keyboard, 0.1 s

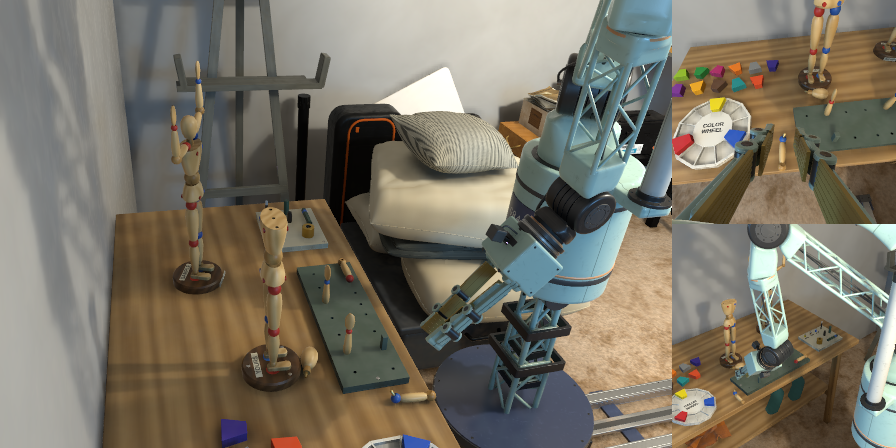R 237 719 867, -64 75 -16, -8 14 99, 34. Camera 889, 3 50 86, 100 -7 0

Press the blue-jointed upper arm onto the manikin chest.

> d4 f14 s1 i1 j3
